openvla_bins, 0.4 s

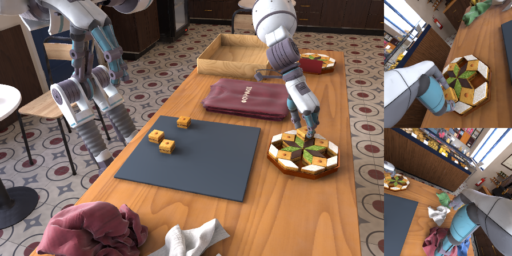R -198 -127 668, 5 84 54, 79 30 -53, 119, tips 21 -14 152, 30 130 154, 6 130 155. L 368 2 1051, 23 78 58, -39 -47 79, 21, tips 22 -30 153, 23 -87 154, 9 -55 81. Base. Camera 652, -5 -84 -54

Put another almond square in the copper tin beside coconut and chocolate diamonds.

128 128 128 128 128 128 255 128 128 128 128 128 128 128 128 128 128 133 132 128 128 128 12 128 128 128 128 128 128 128 128 128 128 128 128
